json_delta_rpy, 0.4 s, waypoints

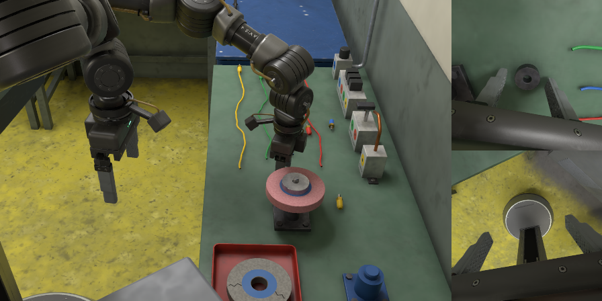R 380 -71 253, 0 0 -100, 0 -100 0, 110. L 654 250 27, 0 0 -100, 19 98 0, 58. Camera 657 -711 842, -12 77 -62, 99 16 1

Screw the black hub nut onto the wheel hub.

{"right": {"position": {"x": 0.2, "y": 0.0, "z": 0.0}}, "left": {"position": {"x": 0.0, "y": 0.4, "z": -12.4}, "rotation": {"roll": 0.0, "pitch": -0.1, "yaw": 0.0}}}
